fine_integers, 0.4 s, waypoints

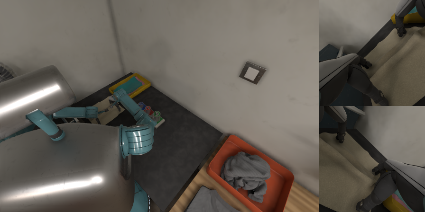R 588 -52 14, 2 1 -100, 80 60 2, 96, tips 16 -8 122, 21 106 124, 4 106 126. L 484 87 13, 2 1 -100, -82 -58 -2, 96, tips 15 13 122, 21 -104 125, 4 -107 125. Base. Camera -204 -274 903, 64 -10 -76, -15 -99 1
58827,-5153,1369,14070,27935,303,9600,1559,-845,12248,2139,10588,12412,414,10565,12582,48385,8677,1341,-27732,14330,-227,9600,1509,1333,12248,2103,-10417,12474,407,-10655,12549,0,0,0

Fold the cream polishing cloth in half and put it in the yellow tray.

58688,-5322,872,14140,28009,79,9534,1566,-673,12276,2131,10594,12451,414,10065,12582,48272,8664,978,-27766,14346,-159,9600,1422,1604,12048,2103,-10577,12415,408,-10142,12546,9,7,0
